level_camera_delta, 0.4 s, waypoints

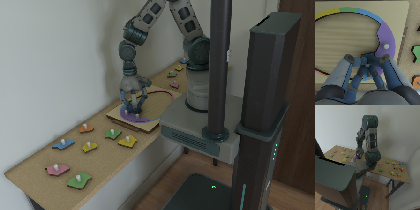R -150 612 1006, 0 100 0, -99 0 -15, 9, tips 0 -14 157, 14 0 157, 0 14 157, -14 0 157. Base. Camera 1454, -4 52 85, 100 8 0

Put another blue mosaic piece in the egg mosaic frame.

R496502498500501500491t500503498i496500498m500496498r504500498 B500500500
